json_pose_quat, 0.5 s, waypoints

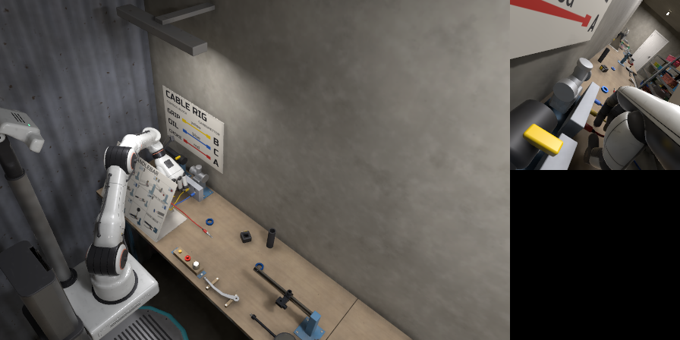R 583 268 45, 2 -6 -100, 0 -100 6, 6, tips 24 47 155, 25 87 157, 9 61 105, -14 57 94, -30 56 84. Base. Camera -222 -851 1439, 58 46 -68, 67 -74 8
{"arm": {"position": [0.583, 0.268, 0.045], "rotation": [0.030, 1.000, 0.001, 0.010], "gripper": 0.006, "thumb": [0.024, 0.047, 0.155], "index": [0.025, 0.087, 0.157], "middle": [0.009, 0.061, 0.105], "ring": [-0.014, 0.057, 0.094], "little": [-0.030, 0.056, 0.084]}, "base": [0.000, 0.000, 0.000]}

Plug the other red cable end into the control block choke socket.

{"arm": {"position": [0.573, 0.256, 0.084], "rotation": [0.008, 0.994, -0.108, 0.022], "gripper": 0.011, "thumb": [0.024, 0.043, 0.155], "index": [0.024, 0.090, 0.157], "middle": [0.008, 0.062, 0.105]}}
